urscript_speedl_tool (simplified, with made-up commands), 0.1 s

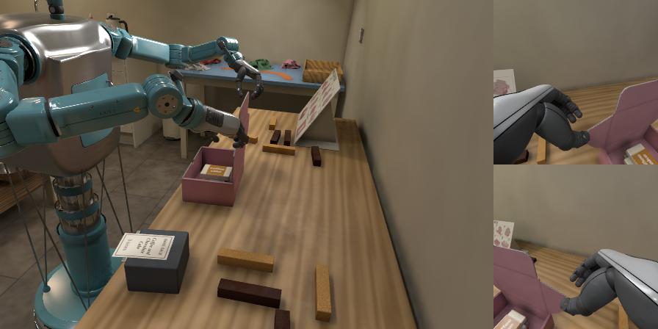R -33 320 752, 8 75 66, 99 0 -11, 34, tips 15 21 125, 21 70 126, 4 70 126. L 18 320 1160, -10 75 -65, -99 0 15, 27, tips 15 -26 124, 22 -68 125, 4 -69 125. Base. Camera 576, 2 46 89, 100 -5 0

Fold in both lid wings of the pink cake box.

right: speedl(in_tool([0.000, 0.009, 0.116, -0.02, 0.00, 0.03]), a=5)
right: rq_move(185)
right: set_thumb([0.005, 0.045, 0.000])
right: set_index([0.000, 0.000, 0.000])
right: set_middle([0.000, 0.000, 0.000])
left: speedl(in_tool([0.004, -0.009, 0.119, 0.01, 0.04, -0.01]), a=5)
left: rq_move(181)
left: set_thumb([0.000, 0.000, 0.000])
left: set_index([0.000, 0.000, 0.000])
left: set_middle([0.000, 0.000, 0.000])
set_base([0.000, 0.000, 0.00])
